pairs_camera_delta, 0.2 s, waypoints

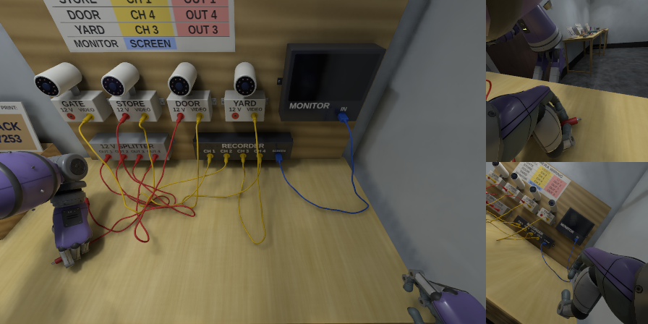R 299 247 373, -5 22 97, -7 -97 21, 12, tips 17 28 107, 17 67 108, 6 43 74, -10 40 66. L -430 238 501, -31 86 41, -67 -50 55, 0, tips 18 -35 106, 19 -56 108, 6 -43 64, -10 -42 57. Base. Head 0 43. Camera 516, 0 -74 -68

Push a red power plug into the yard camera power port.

R: position x=+0 y=+0 z=+0 thumb thumb_x=+0 thumb_y=+0 thumb_z=+0 index index_x=+0 index_y=+0 index_z=+0 middle middle_x=+0 middle_y=+0 middle_z=-1 ring ring_x=+0 ring_y=+0 ring_z=+0 | L: position x=+0 y=-13 z=-12 grip=-1 thumb thumb_x=+0 thumb_y=-4 thumb_z=-2 index index_x=+1 index_y=+5 index_z=-2 middle middle_x=+0 middle_y=-1 middle_z=-1 ring ring_x=+0 ring_y=+0 ring_z=+0 | base forward=+0 left=+0 turn_left=+0.0
